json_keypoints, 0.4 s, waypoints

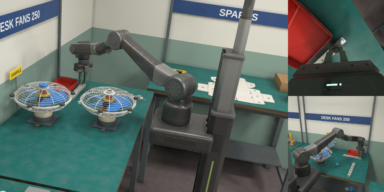R 680 -432 40, 0 0 -100, -65 -76 0, 21. Base. Camera 60 1593 865, 10 -92 -39, -98 -15 12
{"arm": {"points": [680.4, -431.6, 159.9, 693.2, -416.2, 39.8, 666.7, -447.5, 39.9]}, "base": [0.0, 0.0, 0.000]}

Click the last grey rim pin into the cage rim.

{"arm": {"points": [668.6, -389.4, 228.2, 674.1, -381.3, 108.2, 662.7, -398.2, 108.3]}, "base": [0.0, 0.1, 0.000]}
